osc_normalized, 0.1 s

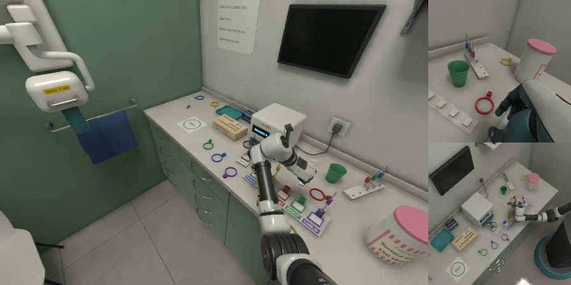R 516 -365 135, 30 -26 -92, -52 -85 7, 9, tips 15 30 124, 15 64 126, 6 43 74, -10 41 66, -22 40 59. Base. Camera 77 -5 669, 77 -2 -64, -3 -100 0

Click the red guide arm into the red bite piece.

[-0.015, -0.143, 0.010, 0.014, 0.007, 0.090, 0.81, 0.000, 0.000, 0.000, 0.000, 0.000, 0.000, 0.000, 0.000, 0.000, 0.000, 0.000, 0.000, 0.006, -0.007, 0.006, 0.000, 0.000, 0.000]
